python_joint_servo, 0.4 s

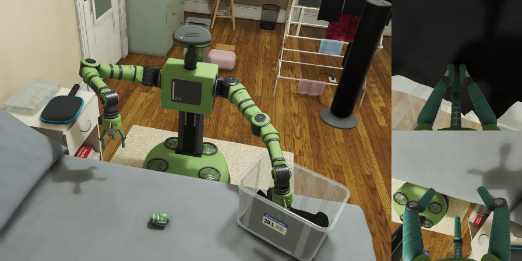R joints 120 61 -116 112 -80 79 -3, 461 -269 174, 13 5 -99, 77 -64 7, 89. L joints 84 40 -103 25 92 -70 -156, 601 534 44, 11 22 -97, 60 -79 -12, 13. Torso joints 374. Camera 1692 280 1222, -80 -11 -58, -18 98 6
right.servo_j([2.090, 1.070, -2.018, 1.955, -1.402, 1.370, -0.050])
right.gripper.move(0.089)
left.servo_j([1.474, 0.691, -1.799, 0.437, 1.605, -1.220, -2.721])
left.gripper.move(0.013)
torso.move(0.374)

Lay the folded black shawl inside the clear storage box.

right.servo_j([2.090, 1.068, -2.018, 1.953, -1.402, 1.370, -0.050])
left.servo_j([1.465, 0.677, -1.799, 0.406, 1.602, -1.208, -2.733])
left.gripper.move(0.014)
